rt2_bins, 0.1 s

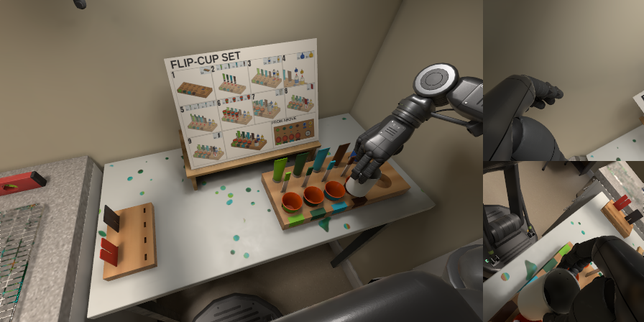R 294 -425 173, 0 0 -100, -29 96 0, 49, tips 15 15 124, 24 79 125, 7 78 125, -10 42 56, -22 42 51. L 582 91 513, 0 0 -100, -100 0 0, 96, tips 15 12 123, 21 -106 124, 4 -106 125, -13 -107 122, -28 -104 102. Base. Head -17 50. Camera 69 -25 617, 61 -19 -77, -29 -96 0

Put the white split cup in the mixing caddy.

0 132 109 128 128 128 128 165 128 128 128 128 128 128 128 128 128 128 128 128 128 128 128 128 128 128 128 128 128 0 128 128 128 128 128 128 128 128 128 128 128 128 128 128 128 128 128 128 128 128
